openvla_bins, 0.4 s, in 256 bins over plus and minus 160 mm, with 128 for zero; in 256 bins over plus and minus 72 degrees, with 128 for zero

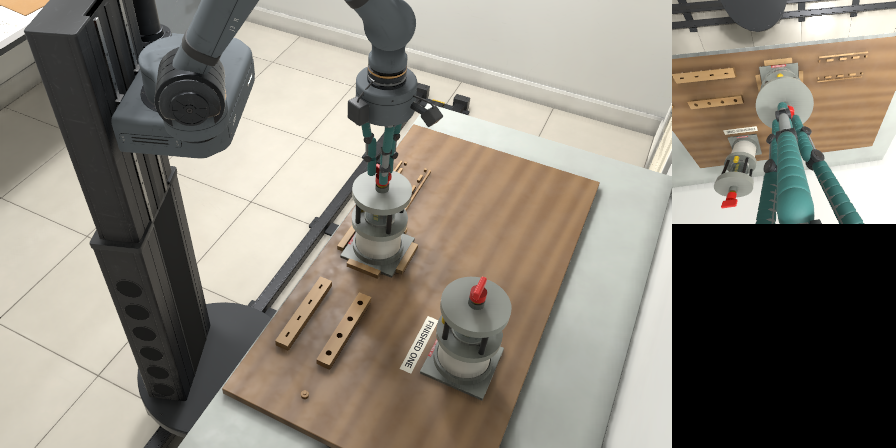R 83 -97 1257, 0 70 72, -16 -71 69, 21. Base. Camera 1070, 0 -70 -72

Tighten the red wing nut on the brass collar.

128 128 128 128 128 128 91 128 128 128
